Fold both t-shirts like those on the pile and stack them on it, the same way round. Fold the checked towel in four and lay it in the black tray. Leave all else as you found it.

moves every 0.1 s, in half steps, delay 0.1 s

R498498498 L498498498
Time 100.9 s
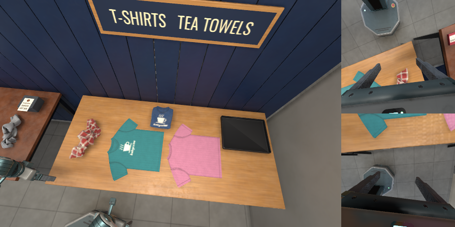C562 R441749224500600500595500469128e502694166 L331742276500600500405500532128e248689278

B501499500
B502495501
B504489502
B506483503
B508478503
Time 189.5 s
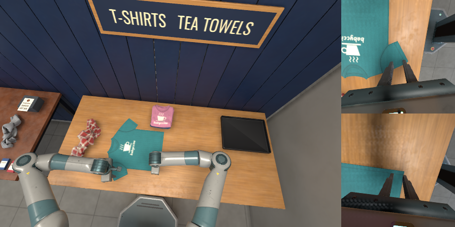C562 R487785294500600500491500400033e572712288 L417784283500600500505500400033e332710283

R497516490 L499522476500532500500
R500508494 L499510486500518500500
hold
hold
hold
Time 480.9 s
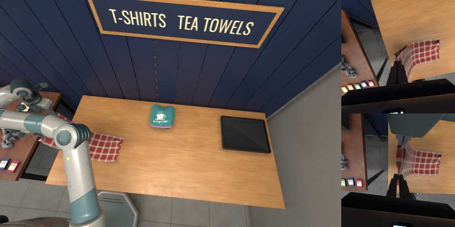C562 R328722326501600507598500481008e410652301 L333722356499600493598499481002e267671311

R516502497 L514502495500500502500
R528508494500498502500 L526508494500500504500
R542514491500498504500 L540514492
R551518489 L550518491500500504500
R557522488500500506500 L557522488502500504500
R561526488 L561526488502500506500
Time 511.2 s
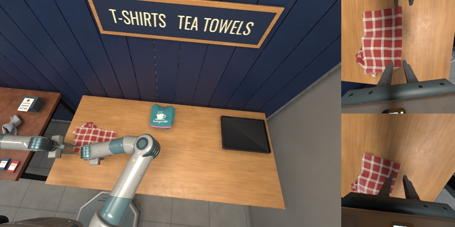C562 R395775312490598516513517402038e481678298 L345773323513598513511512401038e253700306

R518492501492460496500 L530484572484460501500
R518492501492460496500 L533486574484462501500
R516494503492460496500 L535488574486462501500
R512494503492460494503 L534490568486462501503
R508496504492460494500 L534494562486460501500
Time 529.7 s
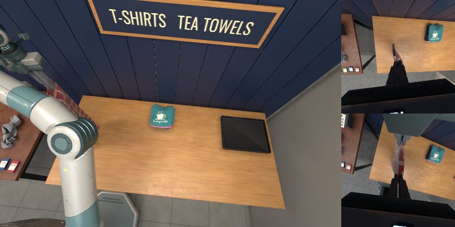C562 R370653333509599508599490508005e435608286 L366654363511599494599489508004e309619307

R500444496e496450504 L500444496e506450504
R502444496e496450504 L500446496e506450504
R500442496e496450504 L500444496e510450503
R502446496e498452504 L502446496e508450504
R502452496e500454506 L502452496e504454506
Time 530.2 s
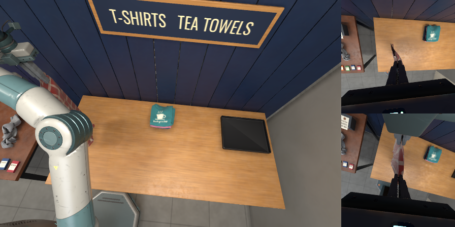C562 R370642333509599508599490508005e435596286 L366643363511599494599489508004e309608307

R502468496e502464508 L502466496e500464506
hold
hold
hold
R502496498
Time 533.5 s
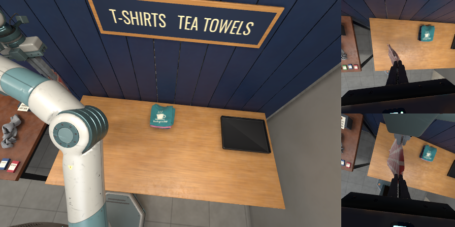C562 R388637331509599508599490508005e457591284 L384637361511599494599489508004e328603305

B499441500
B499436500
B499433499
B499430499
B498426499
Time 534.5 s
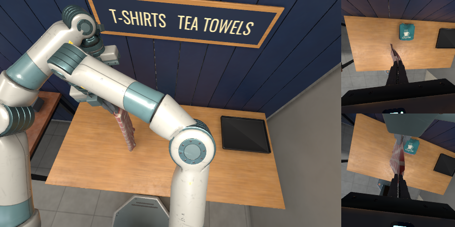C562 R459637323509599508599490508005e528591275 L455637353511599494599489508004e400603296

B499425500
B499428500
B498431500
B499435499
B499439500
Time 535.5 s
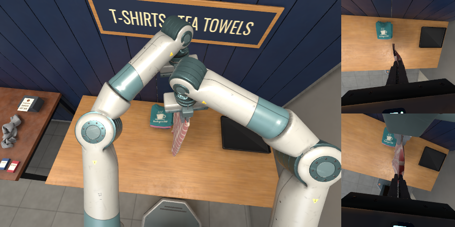C562 R523637315509599508599490508005e589591268 L519637345511599494599490508004e461603289

B500476500
B500484500
B500491500
B501495499
B504491496
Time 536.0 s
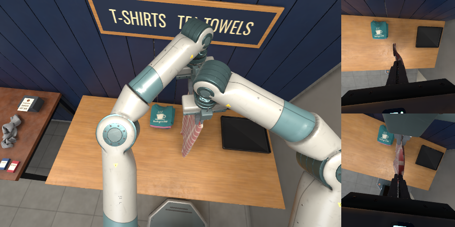C562 R532637314509599508599490508005e597591267 L528637344511599494599490508004e468603288

B508481492
B513469488
B517459484
B520450480
B522443477
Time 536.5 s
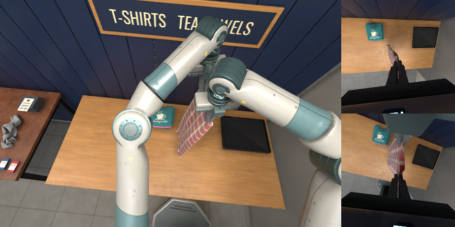C562 R551637318510599508599490504005e619591269 L548637348511599494599489504004e492603296

B524438474
B525436473
B525435473
B525435474
B524437474
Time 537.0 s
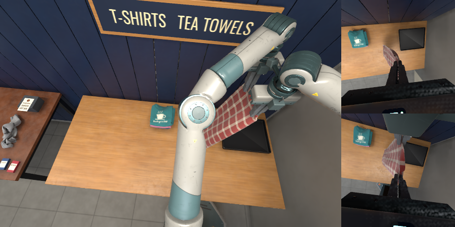C562 R593637323510599507599490496005e652591269 L593637354510599493599489495004e527603305

B523442476
B520448478
B518456482
B514465485
B510476490
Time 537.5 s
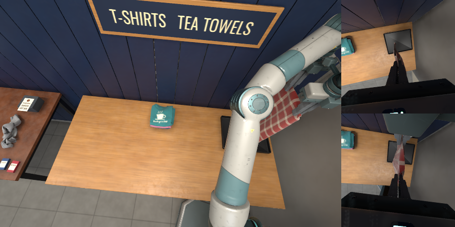C562 R639637325510599506599491487005e693591265 L641638355509599492599490487004e572603313

B505487494
hold
hold
hold
hold
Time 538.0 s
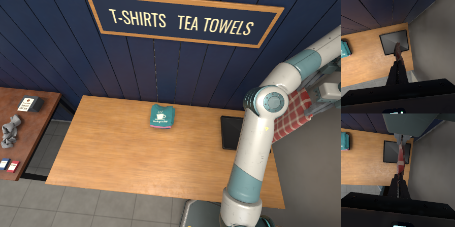C562 R644637325511599506598490486005e697591265 L647637355510599492598489485004e577603314

hold
hold
hold
hold
hold
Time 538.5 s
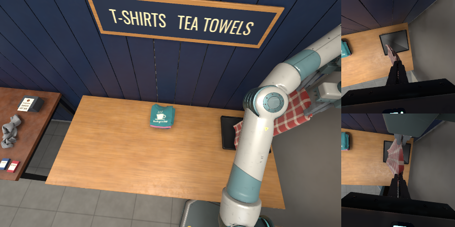C562 R645638325511599506598490486005e698591265 L648638355509599492598490485004e577603314

hold
hold
hold
hold
hold
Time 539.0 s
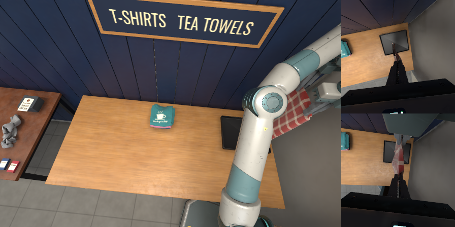C562 R644637325511599506598490486005e698591265 L647637355510599492598489485004e577603314

hold
hold
hold
hold
hold
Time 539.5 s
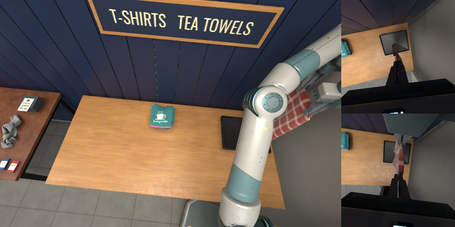C562 R644637325511599506598490486005e698591265 L647637355509599492598489485004e577603314

hold
hold
hold
hold
hold
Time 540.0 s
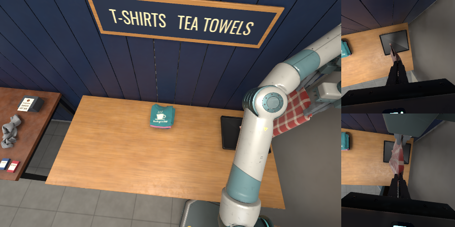C562 R644637325511599506598490486005e698591265 L647637355509599492598489485004e577603314

hold
hold
hold
hold
hold
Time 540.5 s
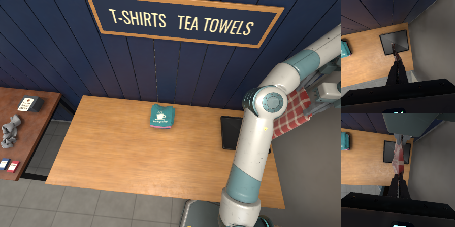C562 R644637325511599506598490486005e698591265 L647637355509599492598489485004e577603314

hold
hold
hold
hold
hold
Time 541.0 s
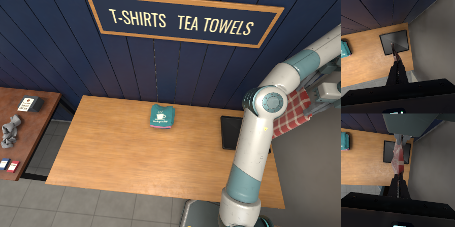C562 R644637325511599506598490486005e698591265 L647637355509599492598489485004e577603314

hold
hold
hold
hold
hold
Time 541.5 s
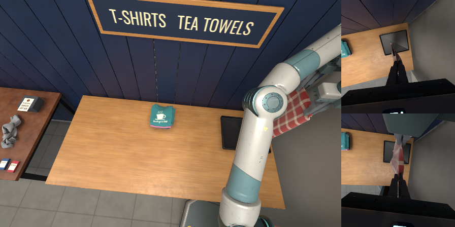C562 R644637325511599506598490486005e698591265 L647637355509599492598489485004e577603314

hold
hold
hold
hold
hold
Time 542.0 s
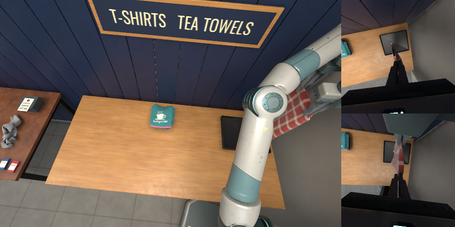C562 R644637325511599506598490486005e698591265 L647637355509599492598489485004e577603314

hold
R496498498 L496498498
R479498511500500502500 L477498511500500502500
R456500527500500504500 L456500527500500504500
R438502540500500506500 L438502540500500506500
R433504544 L433504544500500506500e492504502
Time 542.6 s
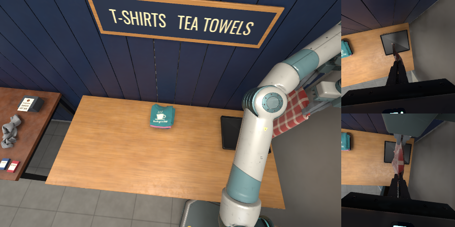C562 R642637327510599506599491486005e695592266 L645637357509599492598490485004e576603314

R434506542502500506500 L432506542502500506500e492500502
R438506540502500506500 L438504538502500506500e494498500
R444506535502500506500 L444504535502500506500
R450506533502500506500 L450506533502500508500
R454510531502500506500 L454510531
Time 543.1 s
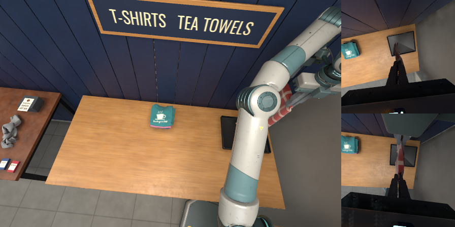C562 R627639337506600506599495486005e677597273 L630639367505600492599494485004e572604315

R458512531502500506500 L456512531502500508500
R462514528502500506500 L460512529500500508500
R463514524502500506500 L463514524500500508500
R469514520502500508500 L469514520500500508500
R475514518 L473516516502500506500
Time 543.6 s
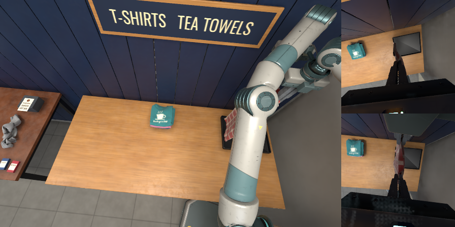C562 R619642343502600506599499486005e668602276 L622642374500600493599499485004e573606316

R481516513502500506500 L479516513502500506500
R483516511502500506500 L483516511502500506500
R486518507502500506500 L488518507502500508500
R492518504500500506500 L492518504
R500522502 L498522500
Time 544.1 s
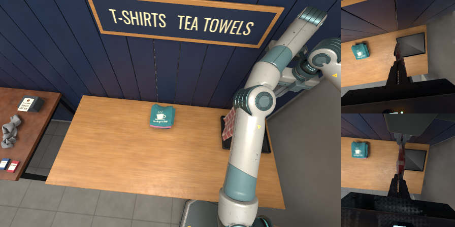C562 R614645347498600507599503486005e666605277 L617645377495600494599504485004e572608317

R504524500500500500500 L500524498500500500500
R504530498 L504530498500500496500
R506534498500500496500 L506534498
R508540496500500496500 L506538496500500494500
R510542495500500496500 L510542495
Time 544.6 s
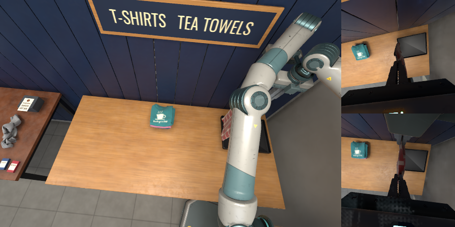C562 R614651348498600507599503486005e668607279 L617651378496600494599503485004e568610319

R514544495500500496500 L512544495500500496500
R518544495500500494500e513514509 L518544495500500494500
R530546492499500490500 L528544492499500488500
R544546491499500484500 L542546491499500482500
R565548488499500478500 L563548488499500478500
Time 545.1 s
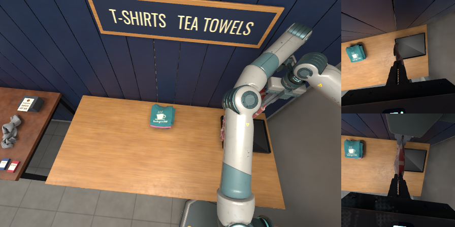C562 R617660348502600507599499486005e672609280 L620660378499600493599500485004e564614321

R583550487497500476500 L583550487497500476500
R597550486496500474500 L597550486496500474500
R601550486497500476500 L601548488496500474500
R595548486497500476500 L595548486499500476500
R587544487499500478500 L587546487499500478500
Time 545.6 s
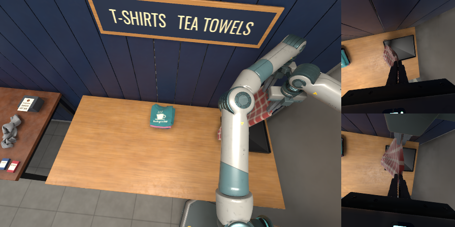C562 R635671346519598505597482486005e682610281 L638671376517598491597482486004e565622325

R579544487499500478500e530510502 L579542487499500478500
R577542487499500480500e528510502 L577542489499498478500
R577542487497500480500 L575540489499498478500
R577542489497500480500 L575542489499500480500
R575540489497500480500 L575540489499500480500
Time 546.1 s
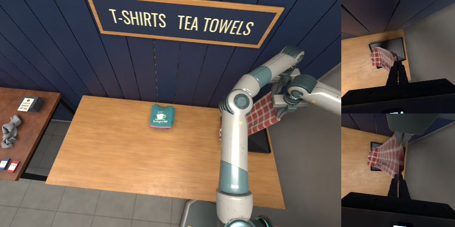C562 R649680344532595504594469486005e688611280 L652680375530595490594469486004e567628327

R573540489497500480500 L573540489499500480500
R573538487499500480500 L571538490499500480500
R565536488499500482500 L568536490499500480500
R548524491499500486500 L548524491
hold
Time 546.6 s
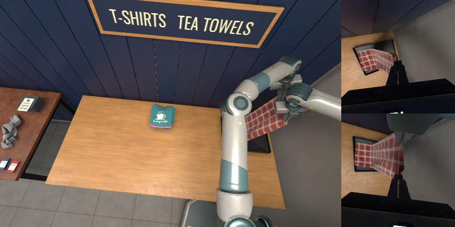C562 R664688343545589503589456487005e693614281 L667688373542590489589457486004e571637329

R510502495 L510502495
hold
L500498496500500498500
hold
hold
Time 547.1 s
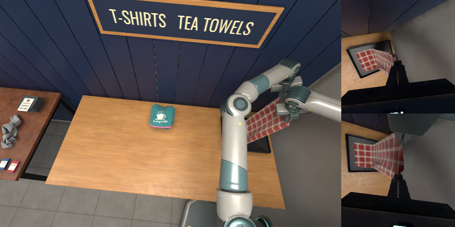C562 R667690343548588502587453487005e694614281 L670690373545588488587453487004e571639329

hold
hold
hold
hold
hold
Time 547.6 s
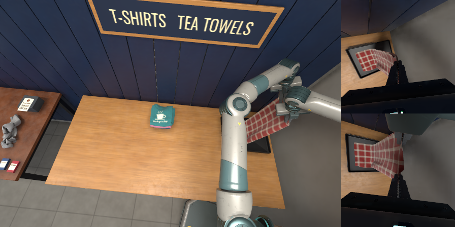C562 R667690343548588502587453487005e694614281 L670690373546588488587453487004e571639329

R502498496
hold
hold
hold
hold
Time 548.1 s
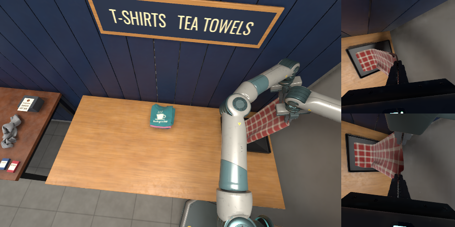C562 R667690343548588502587453487005e694614281 L670690373546588488587453487004e571639329

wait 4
R526520494500500494500 L526518494500500494500
R552540491499500488500 L552540491499500488500
R571560490499500482500e517526509 L571558490499498482500
R577564489499500480500 L578564491499498480500
R573564489499500478500 L573564489499498478500
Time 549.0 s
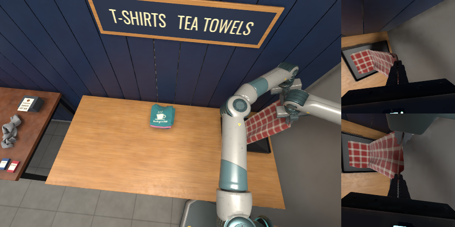C562 R675696342553585502584448487005e697617282 L678696372551585488584448487004e575646330

R565564488497500480500 L566564490499500478500
R561564488499500482500 L560564490499500480500
R558566490499500484500 L558566490499500484500
R558566490499500486500 L556568491501500486500
R554568491499500486500 L554568491501500488500
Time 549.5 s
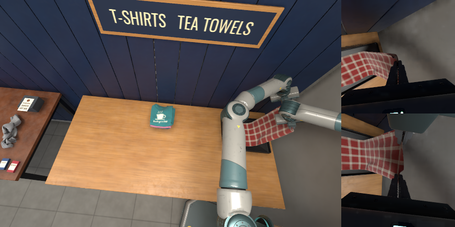C562 R688710341564577501577437488005e700624284 L691710371562577486577437488004e580658330

R544564491499500488500 L544564493501498486500
R532562494499500488500 L532560494499498488500
R514556495 L514556497
R500552496 L498552498
R486546499500500502500 L486548499500500500500
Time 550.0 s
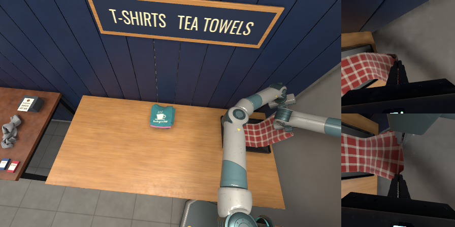C562 R695723340569572500571431488005e700632287 L698723370568573486572431489004e583669330

R478542499 L476542499502500502500
R466536500500500506500 L466538500502500506500
R456532501500500508500 L456532501502500508500
R444530501500500508500 L444528501500500508500
R436530504501500510500 L436528504500500508500
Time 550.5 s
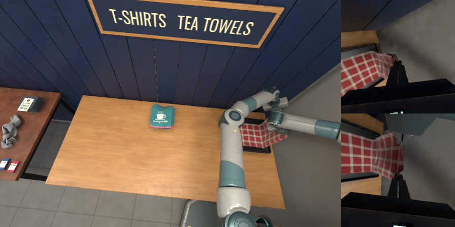C562 R690731340568574500573433488005e697637288 L693731371566574487573433488004e579672330

R430534504503500510500 L430532504501500510500
R430538504503500512500 L430538504501500512500
R430544504503500512500 L428544502501500514500
R428548502501500512500 L428548502501500514500
R426554505501500514500 L426552503501500514500
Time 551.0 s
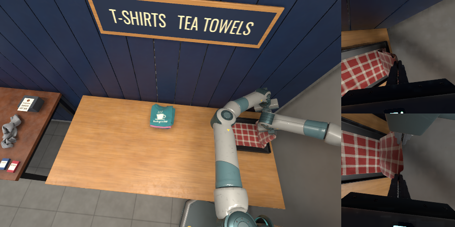C562 R675739342562579501578439488005e689645291 L678739372560579487578439488004e568673331

R424556505501500516500e471564510 L424558505503500514500
R426560505503500516500e471570510 L424562505503500516500
R426564503503500516500e470574508 L424564505501500516500
R426568503503500516500e462566506 L426566505501500516500
R426568505503498516500 L424566505501500516500
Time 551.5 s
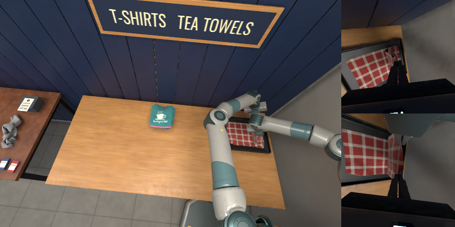C562 R660752343554584501584447487005e682658293 L663752374552585488584447487004e561676331

R426568505503498516500 L426568505503500516500
R428570504503498516500 L426570503503500516500
R428574504503500516500e464580494 L428572504503500516500
R432576504503500516500e465588492 L430574504501500516500
R434576504503500516500 L436574504501500516500
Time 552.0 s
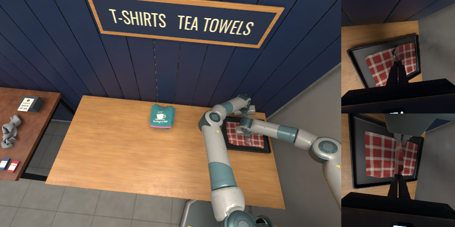C562 R645766345544590502589456487005e674671293 L648766375543590489589456487004e556680330

R440572504503500516500 L440572502501500516500
R448562501503500514500 L446562501503500514500
R454554501503500510500 L454554501503500512500
R462546500502500508500 L460546500
R466540500500498508500 L466540500500500508500
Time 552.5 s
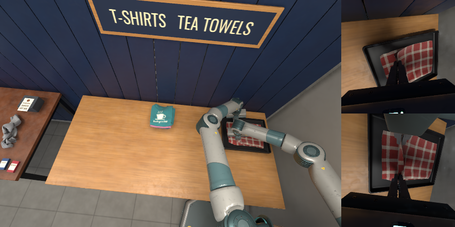C562 R634780346536593503593465486005e666683291 L636780376534594490593465486004e555685329

R474534500502500508500 L472534500500500508500
R480526499 L478526499
R488516499502500504500 L488516499
hold
R500500498 L498500498502500502500
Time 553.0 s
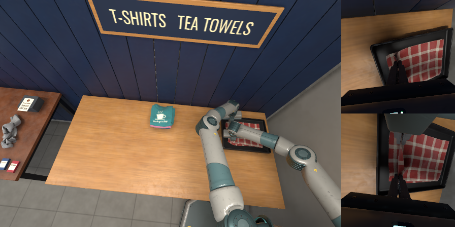C562 R629786346532595504594468486005e663687290 L632786377530595490594468486004e555687329

hold
hold
R502498496
hold
hold
hold
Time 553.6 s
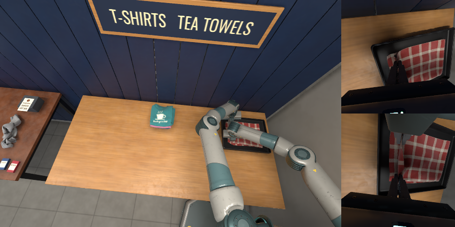C562 R628787346532595504594469486005e663687290 L631787377530595491594469486004e555687329

R502500494 L502498492
R499500490500500502504 L499500490500500500505
R499500490 L499500490
R500498492500500502509 L498500492500500502509
R500498494500500502500
R498498494500500502508 L498496494500500502508
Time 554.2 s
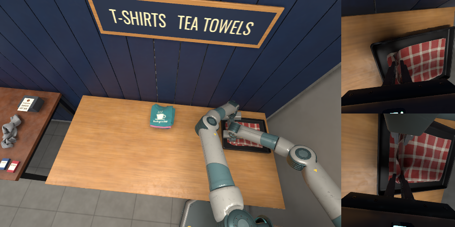C562 R628787345531595504594469486016e664687290 L631787376529595491594470486016e554687329

L498496496500500502500
R496496496500500504500 L496496496
R494496498500500506500 L494496498500500506500
R492496498500500508500 L490496499500500508500
R488496499501500510500 L486496499501500510500
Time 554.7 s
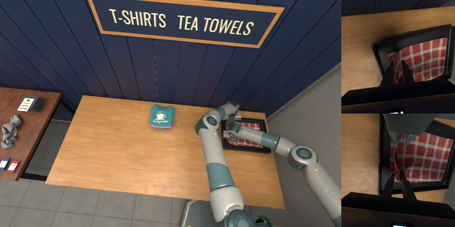C562 R627787345529596504595472486024e665686290 L630787376527596490595472486024e555686329

R484496499501500510500 L482496499501500510500
R478496499503500512500 L478496497501500512500
R476498499503500512500 L476496499501500512500e512488501
R476498497503500512500 L476496499503500512500
R478496499501500510500 L478494499503500510500
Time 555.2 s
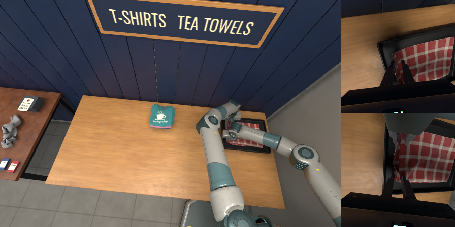C562 R623787346522597505597479486024e667686290 L626787376520597491597479486024e555685329

R478490499501500510500 L478490497501500510500
R478482499501500510500 L478482499501500510500
R480470499501500510500 L480470499501500510500
R484460499501500510500 L484460499501500510503
R490450497500500508500 L490450497501500510500
